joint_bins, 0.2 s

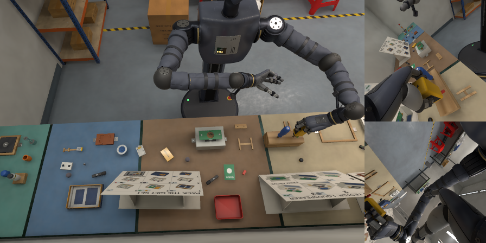R joints 99 20 -96 113 -54 11 51, 397 203 1129, 48 87 -12, -86 43 -27, 96, tips 15 -12 123, 24 105 124, 6 106 125, -9 41 66, -21 39 60. L joints 69 57 -56 73 111 -93 -75, 542 351 986, 0 0 -100, 0 100 0, 36, tips 15 -20 124, 23 -71 126, 6 -71 125, -10 -42 56, -22 -41 51. Torso joints 679. Base. Camera 936 -242 1961, -43 -1 -91, 4 100 -3

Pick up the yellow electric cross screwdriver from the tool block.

117 133 125 132 162 95 164 255 128 128 128 128 128 128 128 128 128 128 128 128 128 128 128 128 128 128 128 128 128 128 56 128 128 128 128 128 128 128 128 128 128 128 128 128 128 128 128 128 128 128
